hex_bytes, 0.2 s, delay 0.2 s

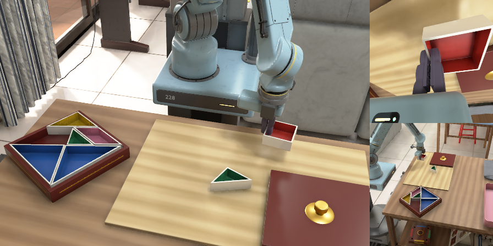R 206 632 817, 0 100 1, 92 1 -39, 2. Camera 718, 0 60 80, 100 -1 0

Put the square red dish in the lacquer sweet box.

7215788018047FB775FFF
